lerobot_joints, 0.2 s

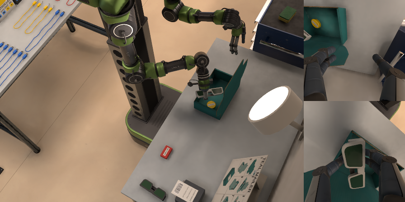R joints -39 -7 102 -41 -94 -92, 387 -65 141, 0 -1 -100, -62 79 -1, 31, tips 0 -24 144, 12 24 146, -12 24 146. L joints 1 -10 121 -28 -94 -95, 443 251 230, 23 -21 -95, 7 98 -20, 90, tips 0 54 146, 12 -53 146, -12 -53 147. Torso joints 807. Base. Camera 821 -953 1832, -34 37 -86, 85 51 -12
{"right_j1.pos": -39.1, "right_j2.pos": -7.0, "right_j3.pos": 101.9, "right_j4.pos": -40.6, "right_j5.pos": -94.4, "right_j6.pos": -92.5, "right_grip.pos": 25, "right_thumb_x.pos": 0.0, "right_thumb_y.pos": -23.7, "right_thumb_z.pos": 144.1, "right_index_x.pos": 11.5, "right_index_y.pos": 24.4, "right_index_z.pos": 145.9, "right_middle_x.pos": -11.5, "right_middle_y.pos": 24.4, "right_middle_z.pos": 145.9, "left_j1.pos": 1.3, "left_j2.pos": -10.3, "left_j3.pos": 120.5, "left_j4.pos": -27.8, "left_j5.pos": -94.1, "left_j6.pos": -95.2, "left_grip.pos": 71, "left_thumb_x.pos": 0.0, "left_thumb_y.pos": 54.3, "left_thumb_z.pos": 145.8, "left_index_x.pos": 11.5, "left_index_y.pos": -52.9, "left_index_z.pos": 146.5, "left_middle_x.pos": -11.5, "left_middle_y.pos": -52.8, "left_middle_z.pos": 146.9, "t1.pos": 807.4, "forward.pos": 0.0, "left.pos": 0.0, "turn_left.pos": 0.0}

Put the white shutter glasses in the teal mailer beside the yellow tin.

{"right_j1.pos": -45.2, "right_j2.pos": 1.4, "right_j3.pos": 89.4, "right_j4.pos": -40.2, "right_j5.pos": -90.5, "right_j6.pos": -90.1, "right_grip.pos": 13, "right_thumb_x.pos": 0.0, "right_thumb_y.pos": -7.8, "right_thumb_z.pos": 138.7, "right_index_x.pos": 11.5, "right_index_y.pos": 10.7, "right_index_z.pos": 142.0, "right_middle_x.pos": -11.5, "right_middle_y.pos": 9.7, "right_middle_z.pos": 141.1, "left_j1.pos": 1.3, "left_j2.pos": -10.4, "left_j3.pos": 120.6, "left_j4.pos": -27.7, "left_j5.pos": -94.1, "left_j6.pos": -95.2, "left_grip.pos": 72, "left_thumb_x.pos": 0.0, "left_thumb_y.pos": 54.6, "left_thumb_z.pos": 145.8, "left_index_x.pos": 11.5, "left_index_y.pos": -53.3, "left_index_z.pos": 146.4, "left_middle_x.pos": -11.5, "left_middle_y.pos": -53.6, "left_middle_z.pos": 146.8, "t1.pos": 807.4, "forward.pos": -0.1, "left.pos": 0.0, "turn_left.pos": 0.0}
